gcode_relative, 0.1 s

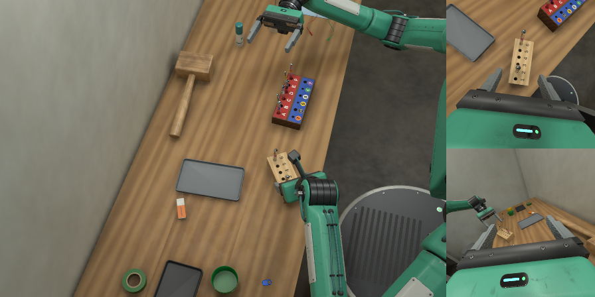R 619 -208 229, 19 98 -7, 97 -20 -16, 110. L 460 138 98, 33 -48 -81, -82 -57 0, 80. Camera 409 748 1311, 19 -47 -86, -96 -29 -5

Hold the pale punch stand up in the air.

T2 G91 G1 X2.4 Y-4.5 Z-16.0
